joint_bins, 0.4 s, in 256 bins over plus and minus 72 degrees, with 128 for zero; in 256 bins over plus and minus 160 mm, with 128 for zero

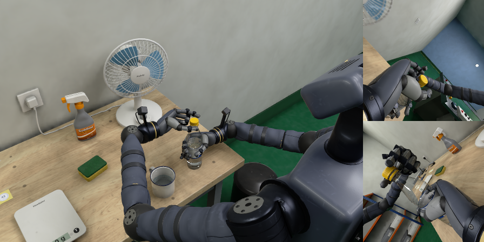R joints 33 20 -43 68 133 -60 -6, 511 23 971, -56 83 7, 83 56 -1, 15, tips 16 25 123, 20 61 124, 4 49 124, -13 55 121, -28 83 109. L joints 53 24 -51 68 134 -69 3, 531 -12 1084, -72 -69 -11, -69 72 -1, 31, tips 15 -16 124, 15 -80 125, 6 -43 73, -10 -41 63, -22 -40 57. Torso joints 752. Camera -119 570 1849, 59 -47 -66, -62 -78 0

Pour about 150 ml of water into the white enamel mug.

107 133 133 160 119 183 132 1 128 128 128 128 128 128 128 128 128 128 128 128 128 128 128 113 149 125 171 113 189 152 84 128 129 128 128 128 128 128 128 128 128 128 130 128 128 129 128
